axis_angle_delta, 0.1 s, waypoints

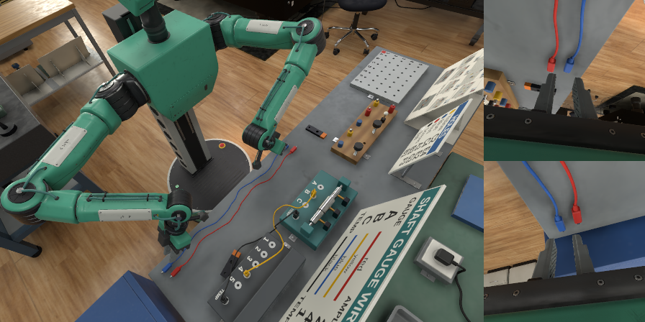R 514 -468 894, 2 -55 -83, 100 -7 7, 23. L 521 83 894, 1 56 -83, -100 -5 -5, 24. Base. Camera 903 -407 1726, -45 34 -82, 73 67 -11

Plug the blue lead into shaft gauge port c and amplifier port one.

right position: -0.4 -0.1 -0.8; rotation: -0.63 0.58 0.52 4.7
left position: -0.5 0.6 -0.8; rotation: 0.57 0.61 -0.55 4.5
base: 0.0 0.0 0.0
